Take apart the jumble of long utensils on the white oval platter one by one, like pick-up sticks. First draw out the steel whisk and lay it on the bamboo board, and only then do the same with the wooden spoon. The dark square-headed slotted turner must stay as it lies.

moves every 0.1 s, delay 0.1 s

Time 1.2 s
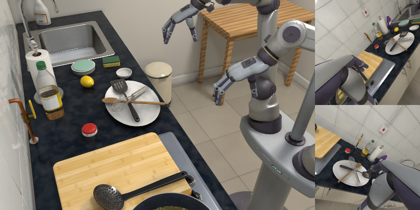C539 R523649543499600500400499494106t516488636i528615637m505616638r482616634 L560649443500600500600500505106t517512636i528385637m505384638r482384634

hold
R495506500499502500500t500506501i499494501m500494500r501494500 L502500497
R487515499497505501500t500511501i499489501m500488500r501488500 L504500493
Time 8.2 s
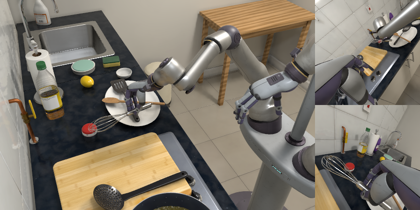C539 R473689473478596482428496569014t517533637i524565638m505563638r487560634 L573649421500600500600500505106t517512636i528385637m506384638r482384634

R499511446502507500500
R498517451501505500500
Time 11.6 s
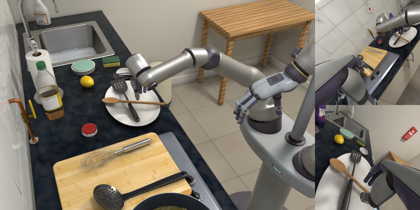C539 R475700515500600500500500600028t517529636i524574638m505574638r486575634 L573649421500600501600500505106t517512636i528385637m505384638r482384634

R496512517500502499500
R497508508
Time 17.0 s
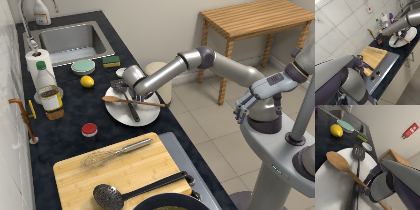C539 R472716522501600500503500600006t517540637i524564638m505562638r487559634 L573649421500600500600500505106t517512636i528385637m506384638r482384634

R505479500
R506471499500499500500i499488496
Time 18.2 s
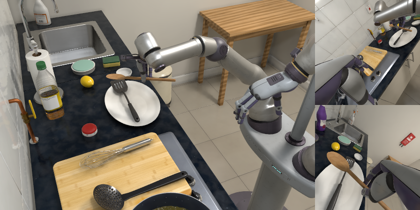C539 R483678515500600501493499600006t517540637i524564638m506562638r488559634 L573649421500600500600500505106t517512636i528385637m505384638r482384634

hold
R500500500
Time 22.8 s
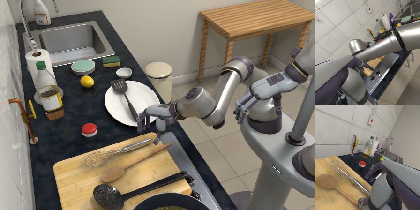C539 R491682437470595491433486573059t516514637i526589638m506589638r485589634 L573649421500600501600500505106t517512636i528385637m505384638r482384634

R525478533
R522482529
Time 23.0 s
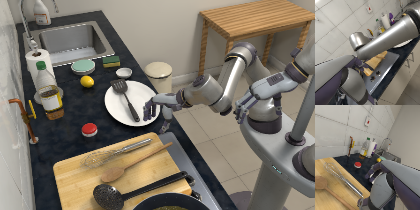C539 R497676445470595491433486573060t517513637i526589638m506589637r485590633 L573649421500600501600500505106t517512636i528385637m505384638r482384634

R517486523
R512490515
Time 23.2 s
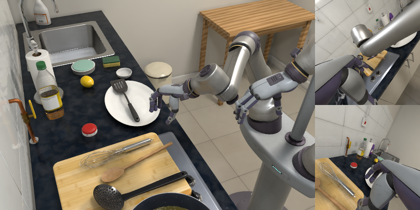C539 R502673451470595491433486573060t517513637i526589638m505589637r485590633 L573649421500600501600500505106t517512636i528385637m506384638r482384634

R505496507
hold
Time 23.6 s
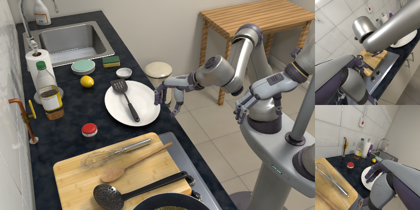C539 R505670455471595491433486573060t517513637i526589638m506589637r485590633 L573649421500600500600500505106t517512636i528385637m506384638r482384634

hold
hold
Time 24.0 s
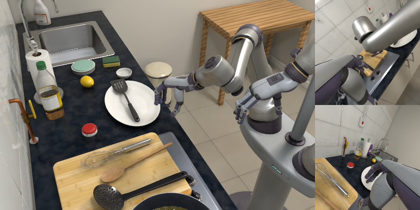C539 R505670455471595491433486573060t517513637i526589638m506589637r485590633 L573649421500600500600500505106t517512636i528385637m505384638r482384634

hold
hold
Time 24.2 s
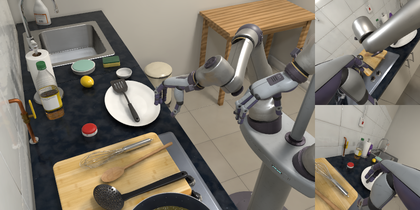C539 R505670455471595491433486573060t517513637i526589638m505589637r485590633 L573649421500600500600500505106t517512636i528385637m506384638r482384634

done
